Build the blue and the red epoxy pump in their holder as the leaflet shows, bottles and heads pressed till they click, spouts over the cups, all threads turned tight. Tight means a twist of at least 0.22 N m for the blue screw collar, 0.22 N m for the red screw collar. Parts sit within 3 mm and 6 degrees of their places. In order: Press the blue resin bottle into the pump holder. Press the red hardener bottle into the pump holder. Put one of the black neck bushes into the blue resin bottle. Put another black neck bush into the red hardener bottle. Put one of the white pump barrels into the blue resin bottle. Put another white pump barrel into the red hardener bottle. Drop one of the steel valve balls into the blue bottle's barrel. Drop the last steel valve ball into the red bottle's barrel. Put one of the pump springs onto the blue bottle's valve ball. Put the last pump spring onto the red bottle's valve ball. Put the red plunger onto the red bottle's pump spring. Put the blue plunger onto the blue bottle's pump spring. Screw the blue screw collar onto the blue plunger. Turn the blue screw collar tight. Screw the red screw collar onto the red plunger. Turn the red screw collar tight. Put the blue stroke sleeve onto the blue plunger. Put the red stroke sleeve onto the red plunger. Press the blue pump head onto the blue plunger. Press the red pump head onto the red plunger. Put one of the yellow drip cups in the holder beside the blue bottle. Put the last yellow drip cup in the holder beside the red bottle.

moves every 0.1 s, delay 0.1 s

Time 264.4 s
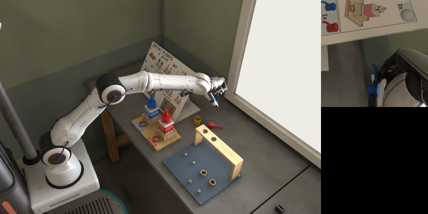C543 R577755531545589498525489596009t524544654i526586656m509562592r486558582l469559574e451673461

R481493474505524515500
R481492483504523513500
R482492488503522512500
R482493492502522512500
R482493494502522513500
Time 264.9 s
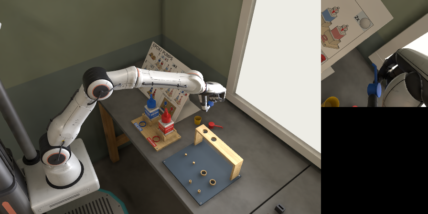C543 R565751517516599495570492571010t524544654i526586656m509564590r486560580l469560572e441662456

R482492496502524513500
R482492497502526514500
R481491498502528515500
R481491498501530516500
R482492499500531517500
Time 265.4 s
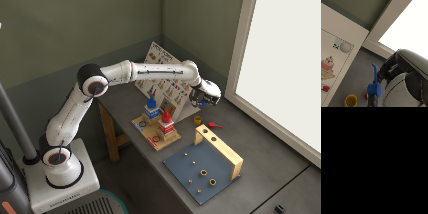C543 R553747516489599501595511530010t524544654i526586656m509564590r486560580l469560572e438661458

R483493500500532518500
R484493501500531518500
R483493501500531518500
R482493502500531518500
R482492502500531518500
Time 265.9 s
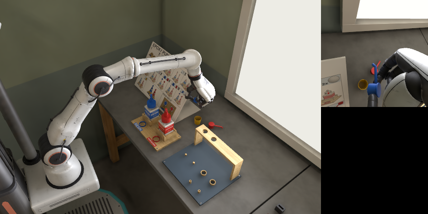C543 R543742517464591519587540472010t524544654i526586656m509564590r486560580l469560572e444666463

R481492502500532518500
R480492502499532518500
R479491503498532519500
R477491505498532520500
R476490505497532520500t503514494m500500499r499501499
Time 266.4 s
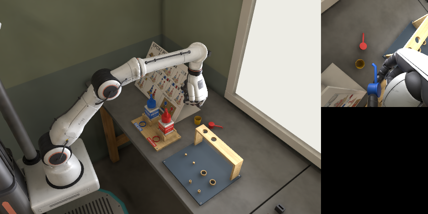C543 R533737520458579545540561431010t524544654i526586656m509564590r486560580l469560572e451674465

R475490504496532520500
R475490504496530519500
R474491503497529520500
R473491502497529520500
R473492501496528519500
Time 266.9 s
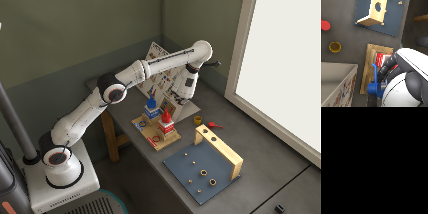C543 R522731524466570563479559422010t525544654i526586656m509564589r485561579l469560572e453676465

R473493501496526518500
R474493500496525517500
R475494498496523516500
R475495498495522515500
R477496499495521514500
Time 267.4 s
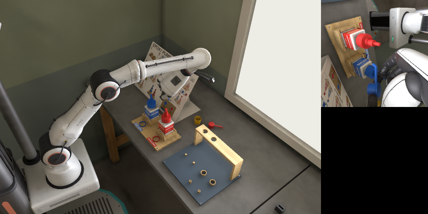C543 R508726525482567572424538446010t526544654i526586657m509564589r485561579l469560572e445666458

R478496499494520513500
R478496498494520512500
R478497498494519512500
R477499498494519512500
R476502499493520512500
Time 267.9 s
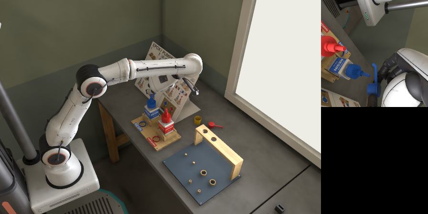C543 R498725525494571570405516475010t526544654i526586657m509564589r485561579l469560572e437659454

R478507499493518510500
R483514499494514508500
R489514499496509505500
R494507499499504502500
hold
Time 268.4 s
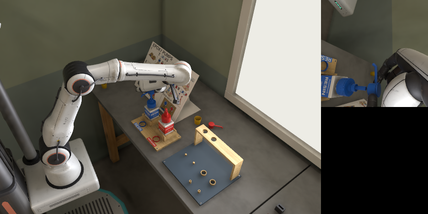C543 R489730524501579562400499504010t526544654i526586657m509564589r485561579l469560572e428653451

hold
hold
R500499500501500502500
R501500501503501504500
R501502501
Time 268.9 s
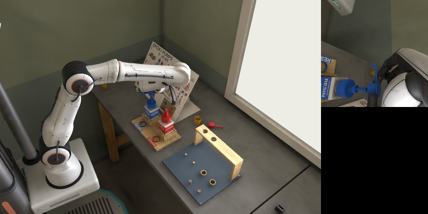C543 R489731525500578563400497505010t526544654i526586657m509564589r485561579l469560572e429654451

R500503500501500501500
R499505499
R499507499
R499508499
R499509499
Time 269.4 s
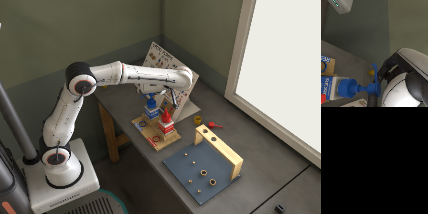C543 R489733525499577564400494505010t525544653i526587656m509564589r485561579l469560572e430654451

R499511499
R499512499
R500511499
R500506499
R500502499
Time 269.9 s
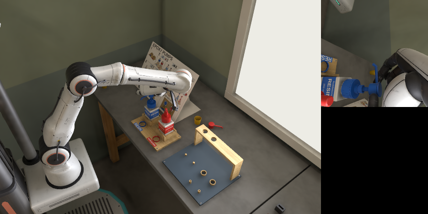C543 R489736525499577564400494505010t524545652i526587656m509564589r485561579l469560572e431655451

R500499499t505513497
R500498499
hold
R499500499
hold
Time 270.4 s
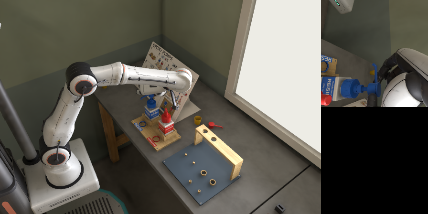C543 R489735525499577564400495505010t526544654i526587657m509564589r485561579l469560572e431654451

Rt501510497i501489495
Rt500503499i500496498
Rt500499500i500501500
hold
Rt501498500i501502500
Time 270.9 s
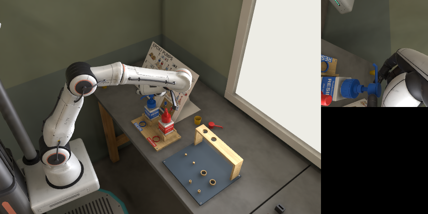C543 R489735525499577564400495505013t525542654i526589657m509564589r485561579l469560572e431654451

Ri500502500
Rt500494500i499507500m500499503r500499502l500499502
Rt498491501i498510499m500499508r501496504l500500504
Rt498494500i498507499m500499508r500497509l500498505
Rt498498501m500500509r500499506l501497508
R499496499m500500508r500500504l501498505
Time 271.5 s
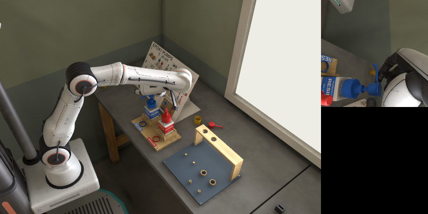C543 R489736525499577564400495505025t524534654i524598656m509563596r486557586l468558577e431654451

R499482499m500499507r500500503l501500504
R501468498500499499500r500500503l501500502
R507466493501492495500m500499502r500500503l500500502
R513474487503486492500m500500501r500500503
R517485485504482490500r500500503l500499501
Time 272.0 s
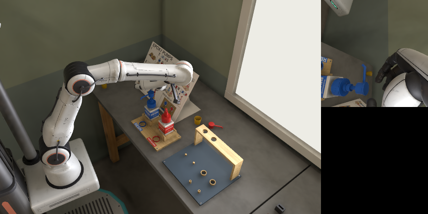C543 R491723523498576565400500497024t524535655i524598656m509562605r486557591l469557583e431654451

R518493484503480489500l501499501
R518499487502480488500
R518502491502480488500r500500501l501499501
R518504494502480487500
R519505497502479486500
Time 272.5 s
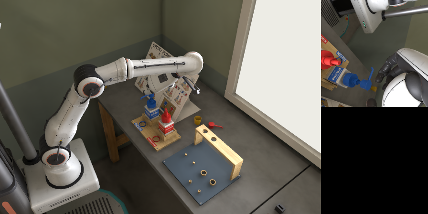C543 R500721516489573567410522462024t524535655i524598656m509562605r486557594l470556584e439660454

R520506498502477486500
R520507499502477485500
R521508501501476484500
R522508501501474483500
R523510502501473482500
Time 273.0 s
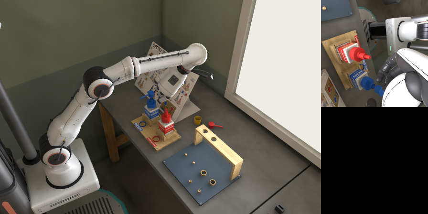C543 R511724516480575563444544430024t524535655i524598656m509562605r486557594l470555585e444666460

R523510502501472482500
R523510502501471481500
R523510502501471481500
R522510502502471481500
R522510502502470481500
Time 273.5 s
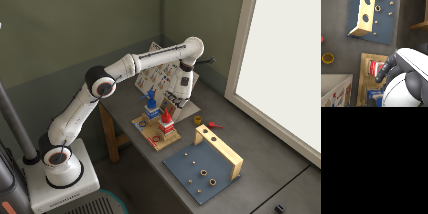C543 R524731516472581551505555416024t524535655i524598656m509562605r486557594l470555585e442665463

R522510501501470481500
R522510501501470482500
R521511500501470482500
R521511500500470483500
R520510499500470483500
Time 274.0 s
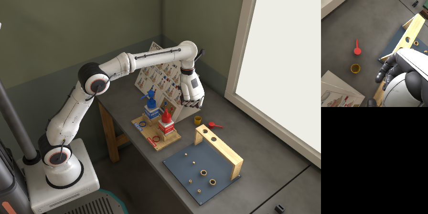C543 R536738516471589536565545439024t524535655i524598656m509562605r486557594l470555585e437661461

R521511499500471484500
R521512498499471484500
R521513497499471485500
R521513496499470485500
R523515496499471485500
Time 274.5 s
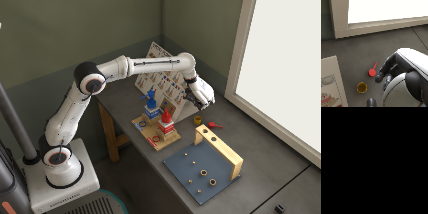C543 R548745515479596519596524487024t524535655i524598656m509562605r486557594l470555585e436659457

R523517495499472487500
R523518495498473488500
R523520494498476489500
R522522495498478490500
R521526494498479491500
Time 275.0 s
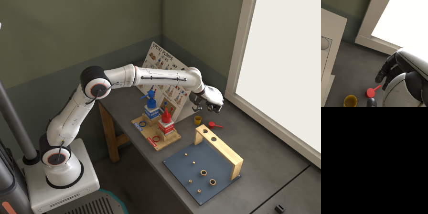C543 R561755512493600506593505537024t524535655i524598656m509562605r486557594l470555585e444664456

R520530495498481492500
R515533496498486494500
R509530497499492496500
R503518497
R501506498
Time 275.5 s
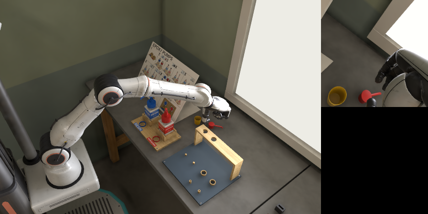C543 R569770510501600500580499560024t524535655i524598656m509562605r486557594l470555585e452672456

R499500500501500499500
R499500500
hold
R500500499
R499508499
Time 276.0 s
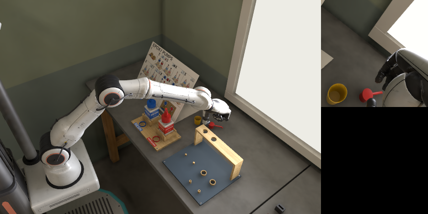C543 R570772510502600501579498561024t524535655i524598656m509562605r486557594l470555585e453672456

R498516500
R498518500500499500500
R499514500
R499513499
R499513499
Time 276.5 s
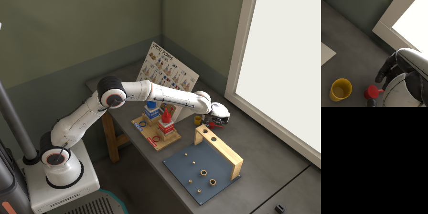C543 R569780510502600501579498561024t524535655i524598656m509562605r486557594l470555585e455675456

R500507499
hold
hold
hold
Rt500503499i500498500
Rt501506499i501495500
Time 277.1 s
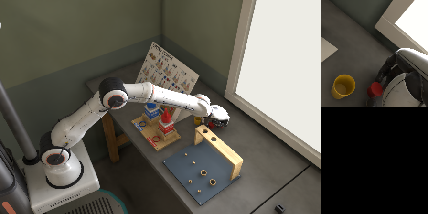C543 R570783510502600501579498561024t524535655i524598656m509562605r486557594l470555585e456675456

Rt501505500
Ri500495500
Rt500502500i500495500
Ri500495500
Rt500502500i501495500
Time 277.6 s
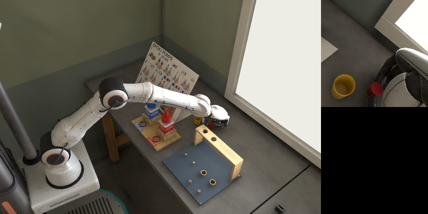C543 R570783510502600501579498561014t524541654i525591656m509562605r486557594l470555585e456675456

Rt500503500i501495500
Rt500499500i500499500
Rt500504498i500496498m500500499r500500498l500500499
Rt501510496i502491495m500500495r500500496l501500496
Rt501514494i502487493r500500496
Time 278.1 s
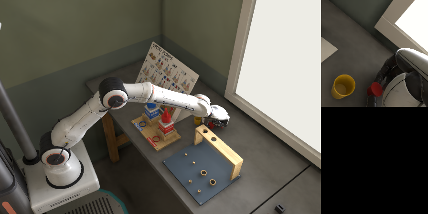C543 R570783510502600501579498561011t524543654i525588656m509562603r486557592l470555583e456675456

R499497499m500500495r500500496l501501496
R498483499500502500500t502514495i502486494m500500496r500500496l501501496
R496467497500504500500t502513496m500500496r500500496
R491455493500509500500m500500496r500501496l500501497
R487454488500515500500m500500496r500501496l500501497
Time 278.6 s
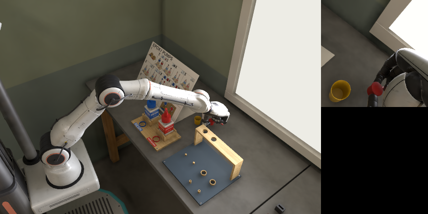C543 R568771508502600501583497555009t524544654i525587656m509562596r486557586l470557577e450669455

R485457486499517500500m500500496r500501496l500501497
R484462486499517500500m500500496r499501496l500501497
R484465486499518501500
R483466486499518501500m500501497r499502498l500501498
R482466485498520501500
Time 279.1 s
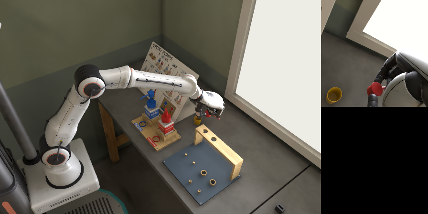C543 R559750501503600501597497525009t524544654i525587656m509562590r486558581l469558573e434656452

R480465484498522501500
R476464485498526501500m500501499r500502499l500501499
R473466485498529501500
R470469488498532501500
R468475490498533501500
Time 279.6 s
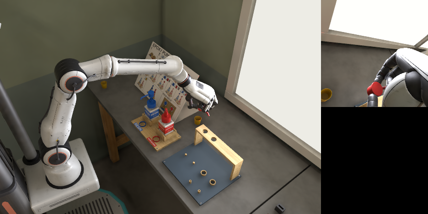C543 R546732493503600500597497474010t524544654i525587656m509564589r486561580l469560572e420650451

R466481494498534501500
R465487497498535502500
R464493501498534502500
R463498503498534503500
R463502504499534503500
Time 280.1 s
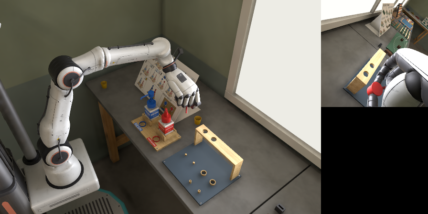C543 R527726492503600498561496421010t524544654i525587656m509564589r486561580l469560572e418650456

R464504505499534503500
R464506505499534503500
R465508505499533503500
R471512504499527503500
R479513503499519502500
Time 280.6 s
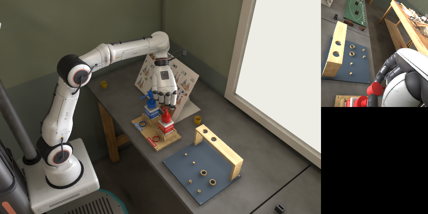C543 R509729495502600497506497400010t524544654i525587656m509564589r486561580l469560572e423654463

R488509501500510502500
hold
hold
R500499499500500502500
hold
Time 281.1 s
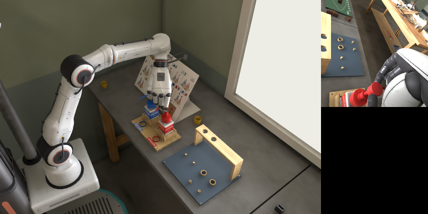C543 R506731496499600497497497400010t524544654i525587656m509564589r486561580l469560572e425655465

hold
R499500498
hold
R500499498499501500500
R501499497498503502500
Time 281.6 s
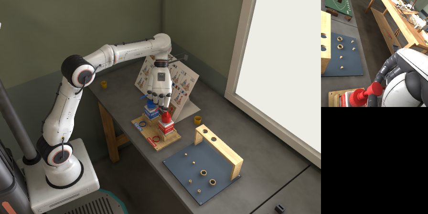C543 R506731496499600496496496400010t524544654i525587656m509564589r486561580l469560572e425656465

R501501497498503503500
R500504498
R499506498
R499508498
R500508499
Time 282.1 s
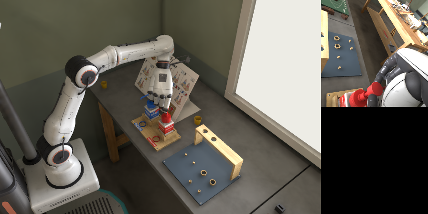C543 R507734495496600494494494400010t524544654i525587656m509564589r486561580l469560572e427657466

R500508499
R499510499
R499512499
R499512499
R499509499
